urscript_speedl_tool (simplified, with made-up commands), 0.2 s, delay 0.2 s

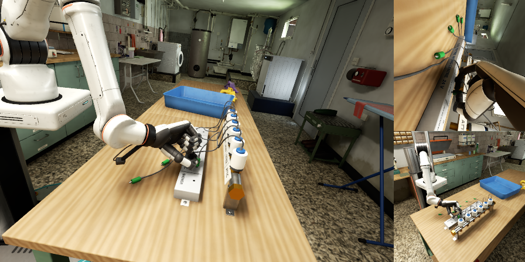R 54 361 544, 84 52 -14, 23 -11 97, 0, tips 23 53 154, 38 78 157, 9 63 90, -14 58 81, -31 59 73. Base. Camera 421, 5 42 91, 99 -12 0

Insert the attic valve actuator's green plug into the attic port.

speedl(in_tool([0.000, 0.000, 0.000, 0.00, 0.00, 0.00]), a=5)
rq_move(255)
set_thumb([-0.007, 0.010, 0.002])
set_index([0.002, -0.005, 0.007])
set_middle([0.000, 0.000, 0.000])
set_ring([-0.004, 0.007, -0.002])
set_little([0.000, 0.000, 0.000])
set_base([0.000, 0.000, 0.00])
